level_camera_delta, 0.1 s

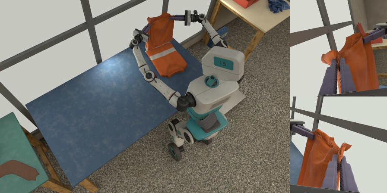R 259 1339 1539, -99 7 9, 8 -11 99, 7. L 71 1339 1437, 48 7 88, 87 10 -48, 8. Base. Camera 1684, 2 87 49, 100 -3 0

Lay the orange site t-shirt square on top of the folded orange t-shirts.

R500503503500502500497 L499503502500497500499 B500500500
